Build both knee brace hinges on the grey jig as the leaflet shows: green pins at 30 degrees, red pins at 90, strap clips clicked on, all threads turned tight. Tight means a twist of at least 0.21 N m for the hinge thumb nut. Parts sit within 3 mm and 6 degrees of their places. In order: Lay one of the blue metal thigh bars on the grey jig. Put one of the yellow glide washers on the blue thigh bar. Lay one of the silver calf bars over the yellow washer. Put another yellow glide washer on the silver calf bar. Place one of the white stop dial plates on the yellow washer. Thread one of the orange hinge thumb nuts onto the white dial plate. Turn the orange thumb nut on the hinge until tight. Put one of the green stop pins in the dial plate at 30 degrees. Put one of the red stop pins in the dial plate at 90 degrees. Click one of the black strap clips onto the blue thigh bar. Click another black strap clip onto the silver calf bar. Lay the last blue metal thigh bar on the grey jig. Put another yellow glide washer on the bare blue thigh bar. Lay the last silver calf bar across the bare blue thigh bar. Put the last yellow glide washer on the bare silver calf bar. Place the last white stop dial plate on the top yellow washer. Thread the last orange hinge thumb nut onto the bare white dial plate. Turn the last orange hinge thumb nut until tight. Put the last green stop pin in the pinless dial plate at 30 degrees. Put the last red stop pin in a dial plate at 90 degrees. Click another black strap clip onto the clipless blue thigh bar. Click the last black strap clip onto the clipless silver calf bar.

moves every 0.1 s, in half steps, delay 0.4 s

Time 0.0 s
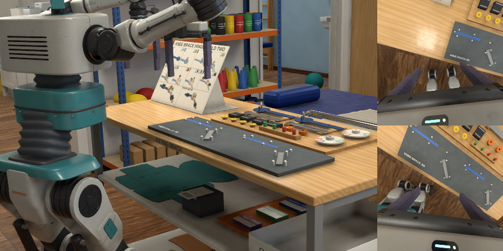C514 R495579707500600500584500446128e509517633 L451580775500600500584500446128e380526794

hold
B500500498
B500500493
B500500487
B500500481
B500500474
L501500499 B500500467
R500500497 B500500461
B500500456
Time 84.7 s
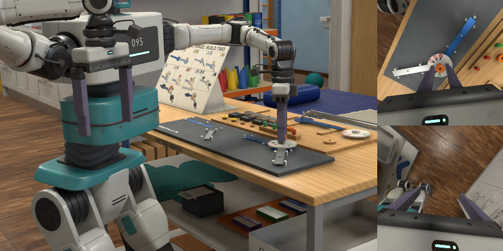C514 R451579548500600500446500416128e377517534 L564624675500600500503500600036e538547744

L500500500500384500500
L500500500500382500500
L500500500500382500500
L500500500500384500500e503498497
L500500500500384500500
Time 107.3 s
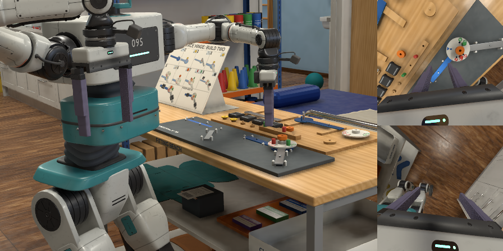C514 R451579549500600500446500416128e377517534 L557617698500600499476500403051e522546761

L505500625500544500500e431504522
L502500619503544500500e445504514
L502500601503538500500
L503502578501528499500
L503506554501520499500
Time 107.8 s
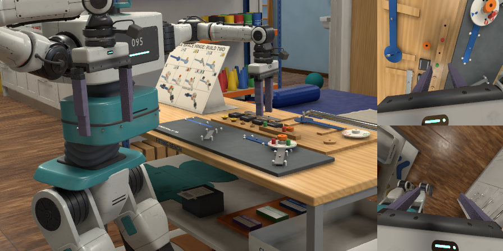C514 R451579548500600500446500416128e377517534 L558617738500600499434499425051e493547776

L502510536503514500500
L500514518503508500500
L500516508
L501512504500502500500
L501504501
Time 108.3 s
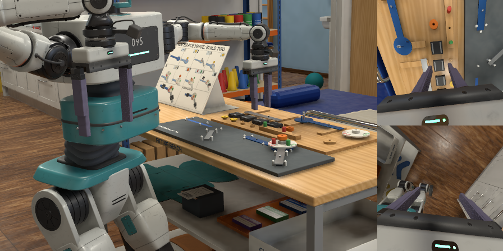C514 R451579549500600500446500416128e377517534 L558618758500600500417500444051e486547777

hold
hold
hold
L500506500
L500514500
L500524500
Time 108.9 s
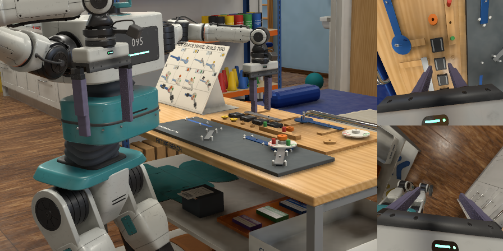C514 R451579548500600500446500416128e377517534 L558620759500600500416500446051e486547777

L500532500
L500534500
L500534500e504506499
L500526500e504508499
L500516500
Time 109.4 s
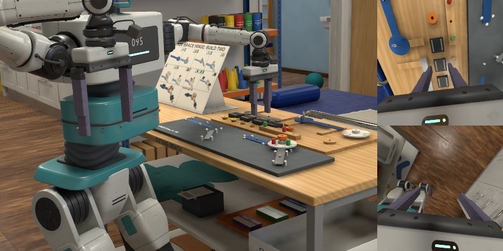C514 R451579548500600500446500416128e377517534 L558625759500600500416500446051e486547777

hold
L500502500
L500500500500500500460
L500500500500500500460
L500500500500500500460
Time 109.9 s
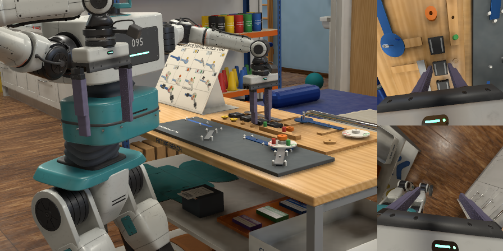C514 R451579548500600500446500416128e377517534 L558631759500600500416500446051e487548777

hold
L500500500500500500460
L500500500500500500490
L500500500500500500490
L500500500500500500490
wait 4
L500488500
L500472500
L499454499
L499442496
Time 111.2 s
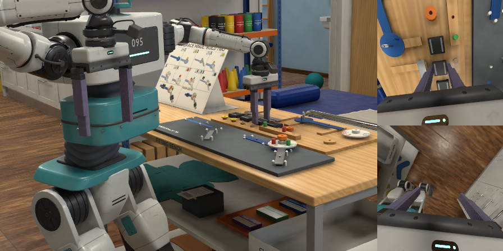C514 R451579548500600500446500416128e377517534 L558631759500600500416500446043e487548777

L497448479
L491462454
L486478421500500500500e513504496
L482492396e523508496
L479498384
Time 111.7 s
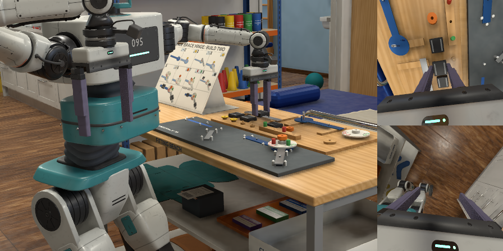C514 R451579549500600500446500416128e377517534 L558620758500600500416500446043e486546777

L478500380
L478500380
L480502381
L481504388
L483508403
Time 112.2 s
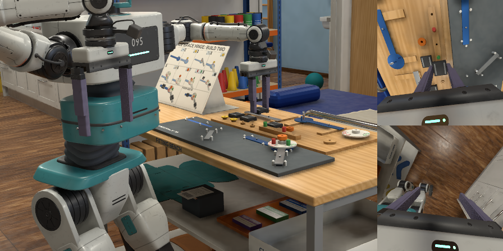C514 R451579548500600500446500416128e377517534 L554616732501600501416501446043e494546775

L489522434
L493536466
L496540487
L500536497
L500528500
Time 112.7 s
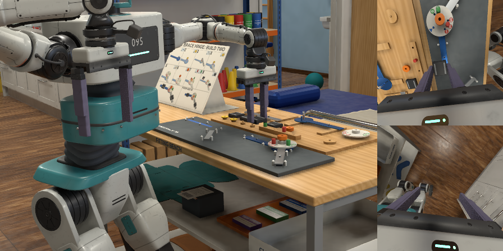C514 R451579548500600500446500416128e377517534 L548618703500600501416501446043e513546767

L500518500
L500508500
hold
hold
hold
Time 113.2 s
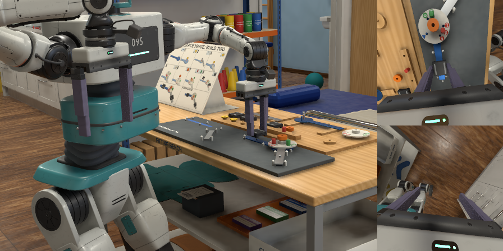C514 R451579548500600500446500416128e377517534 L548627700500600500416500446043e515546766

hold
L500504500
L501510501500502500500
L501512501
L500514500
L500516500
L500518500
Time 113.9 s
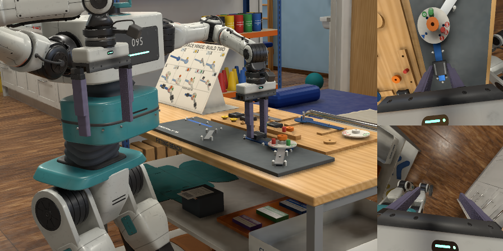C514 R451579548500600500446500416128e377517534 L548628700500600500416500446043e515546766

L500524500
L499530501
hold
hold
L501522501
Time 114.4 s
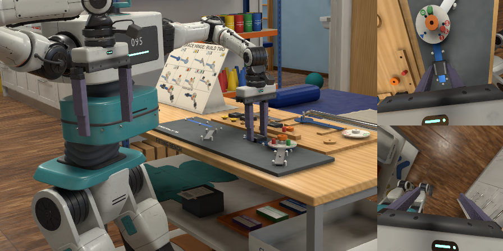C514 R450579548500600500446500416128e377517534 L548630700501600500416500446043e516546766

L501514501
L500506500
L500502500
L500500500
hold
hold
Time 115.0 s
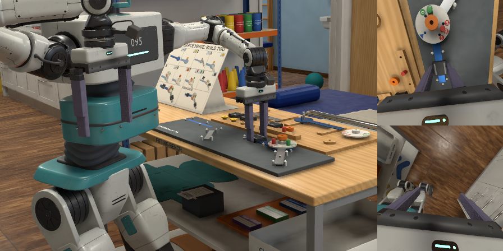C514 R450579548500600500446500416128e377517534 L548631700500600500416500446043e515546766

L500500500500500500510
L500500500500500500507
hold
hold
hold
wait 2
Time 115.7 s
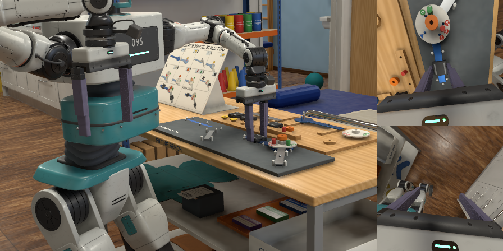C514 R451578548500600500446500416128e377517534 L548631700500600500416500446050e515546766

hold
L500488500
L501472501
L501454501
L504444507
L514452530e475502514
Re499504499 L527466560e462506521
L541482587e452506524
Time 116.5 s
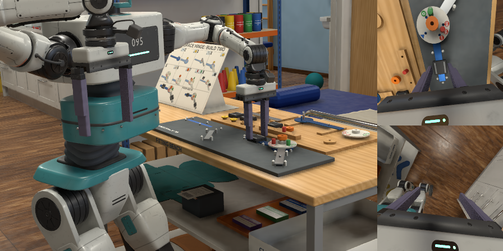C514 R451579548500600500446500416128e377517534 L548628700500600500416500446050e515546766

Re500490503 L549496606500498500500e452502521
L551502613e461502516
L549500609e474500510
L542500591e486500505
L533502570e496498501
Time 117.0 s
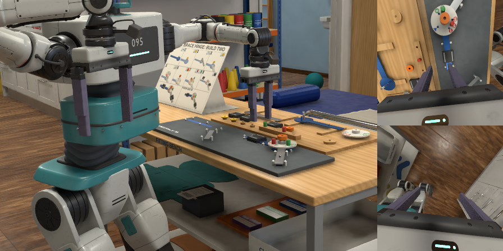C514 R451579548500600500446500416128e377517534 L555617715500600499416500446050e503547772

L524506548
L515510532
L509516519
L507518510
L503512503
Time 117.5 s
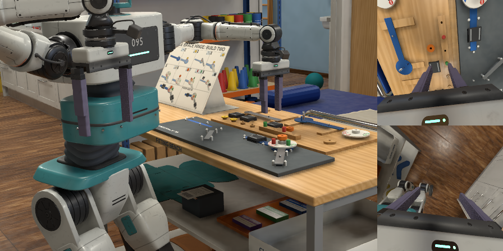C514 R451578548500600500446500416128e377517534 L566617740500600499416499446050e499546774

L500504500
hold
hold
hold
L500510500
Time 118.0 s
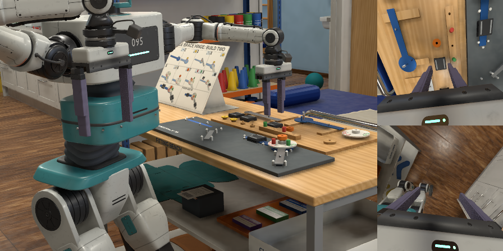C514 R451579549500600500446500416128e377517534 L568620744500600500416500446050e499546774

L499522499
L499536499501498501500
L500542500
L500538500500500500500
L500528500
hold
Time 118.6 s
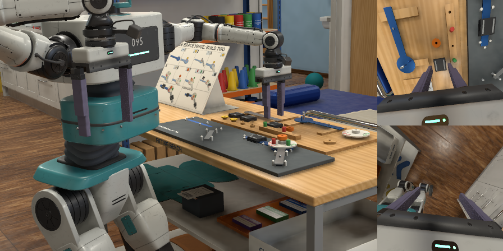C514 R451579549500600500446500416128e377517534 L568625744500600500416500445050e500546773

L500504500
L499500501500500500460
L499500501500500500460
L500500500500500500460
L500500500500500500460
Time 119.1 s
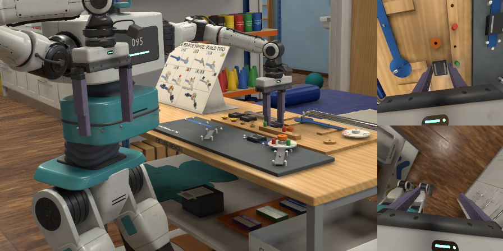C514 R451579548500600500446500416128e377517534 L568631744500600500416500445050e501546773

L500500500500500500490
L500500500500500500490
L500500500500500500490
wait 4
L500488500e496508498
L500474500
L500456500
L500442494
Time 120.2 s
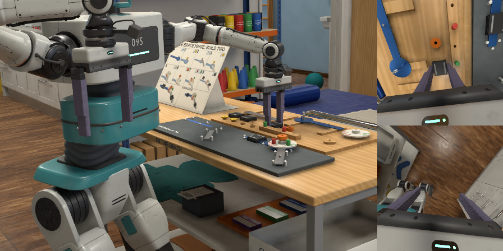C514 R451579548500600500446500416128e377517534 L568631744500600500416500445043e501546773

L498446477500504500500
L497460457500510500500
L494478427500518500500
L490492402500522500500
L488498387500526500500
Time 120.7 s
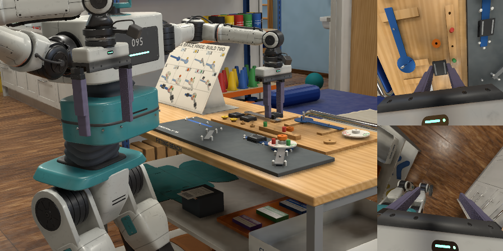C514 R451579549500600500446500416128e377517534 L568619742500600500416500446043e500546774

L488500382499528501500
L488500379499528501500
L488500379499526501500
L487500380499526501500
Re500500500 L487500380499528501500e573494435
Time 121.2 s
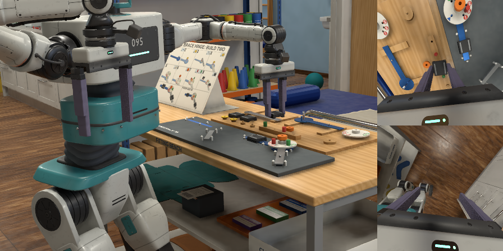C514 R451579548500600500446500416128e377517534 L565616718501600501407501463043e508546770

L488500379499528499500
L489500380499528499500
L488502382499528501500
L488500382499526501500
L489502389499524499500
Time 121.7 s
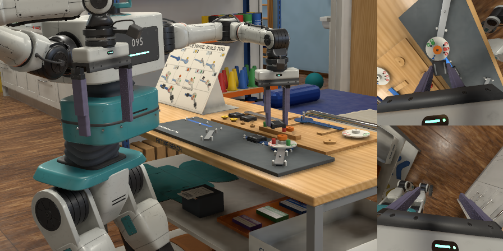C514 R451579549500600500446500416128e377517534 L562616685500600501401500489043e529546755

L490506402499522499500e531496415
L493516429497516500500
L497526457497510500500
L500532482
L499532496
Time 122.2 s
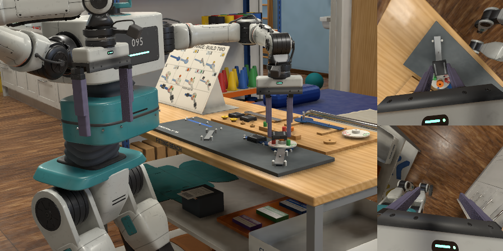C514 R451579548500600500446500416128e377517534 L558617650500600501401500516043e547545724

L500526500500500500500
L501520501
hold
hold
hold
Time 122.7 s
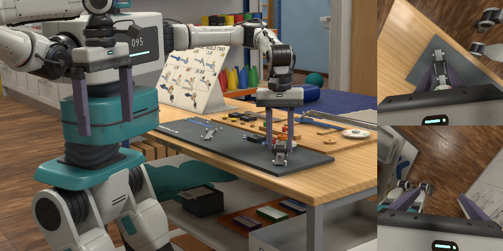C514 R451579549500600500446500416128e377517534 L558625644500600500402500521043e549548718

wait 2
L499504501
L499508501
L500512500
L500514500
L500516500
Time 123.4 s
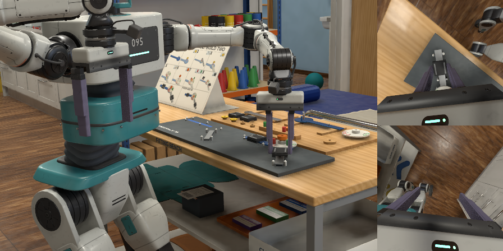C514 R451579548500600500446500416128e377517534 L558626644500600500402500521043e549549718

L500516500
L500524500
L500530500
hold
hold
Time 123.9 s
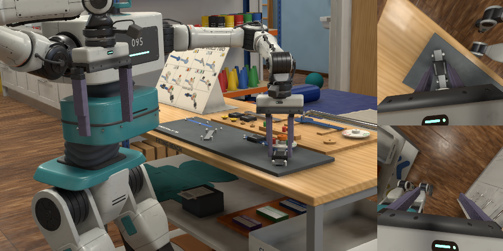C514 R451578549500600500446500416128e377517534 L558628645500600500402500521043e549550718

L500520500
L500514500
L500506500
L500502500
L500500500
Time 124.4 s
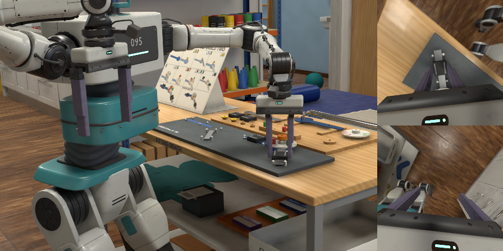C514 R450579549500600500446500416128e377517534 L558629645500600500402500521043e549550718

hold
hold
L500500500500500500510
L500500500500500500507
hold
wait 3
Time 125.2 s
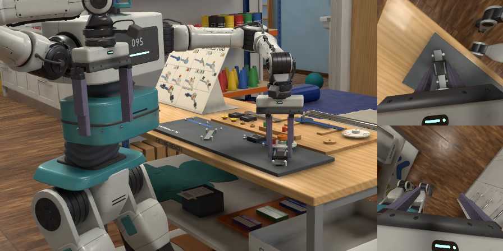C514 R451578548500600500446500416128e377517534 L558629645500600500402500520043e549550718

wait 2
L500490500
L500478500
L500458500
L500438500e501472504
L500422500e500462500
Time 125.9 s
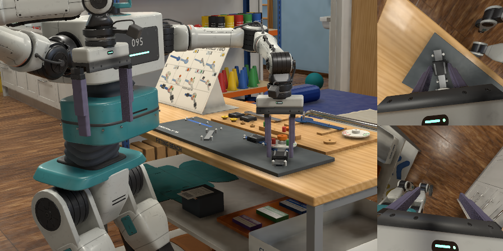C514 R451579548500600500446500416128e377517534 L558628645500600500402500521050e549550718

L500414500
L500420500
L500432500
L500452500
L500472500
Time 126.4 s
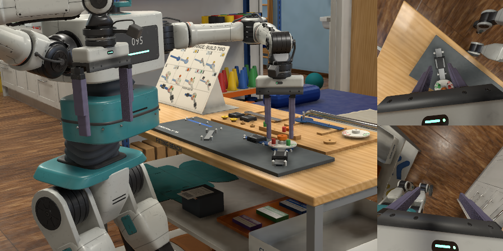C514 R451578548500600500446500416128e377516534 L558610645500600500402500520050e549542719

L500488500
hold
hold
L500500500
B500500503
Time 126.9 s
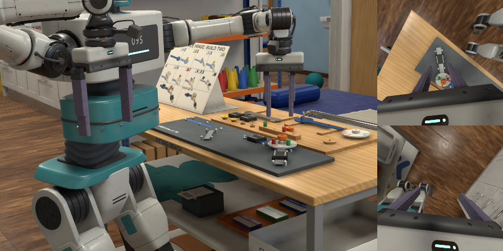C514 R451579549500600500446500416128e377516534 L558598645500600500402500520050e549538719

B500500508
B500500514
B500500519
B500500525
B500500530
B500500535
R501500501 B500500540
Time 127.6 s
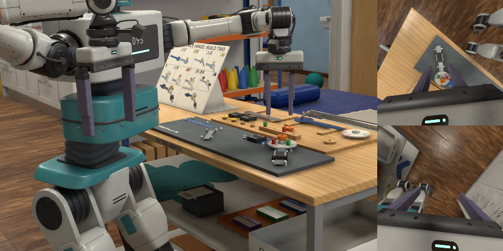C514 R454579549500600500448500414128e382516532 L558598649500600500402500517050e546538723

L499500501 B500500546
B500500550
B500500554
L501500501 B500500559
B500500563
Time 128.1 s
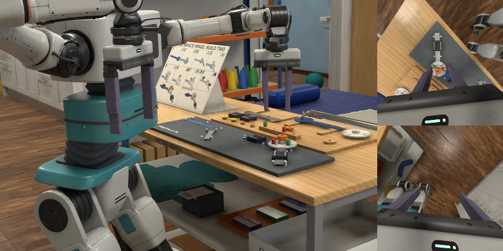C514 R468579553500600500460500408128e401516526 L558598666500600500400500504050e535538740

B500500566
B500500569
R503500500 B500500572
B500500575
B500500577
